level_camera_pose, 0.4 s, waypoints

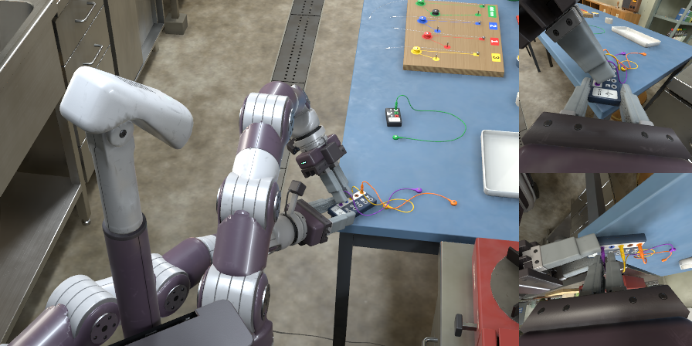R 155 1172 1311, 48 77 -43, 66 0 75, 9. L 147 1200 1289, 76 25 60, 62 0 -78, 49. Camera 1216, -1 65 76, 100 2 0
R539793578548577457566500575009 L537800572576525560562500422049

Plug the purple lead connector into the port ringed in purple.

R537786580548577458566500575011 L536799572576525560562500422067
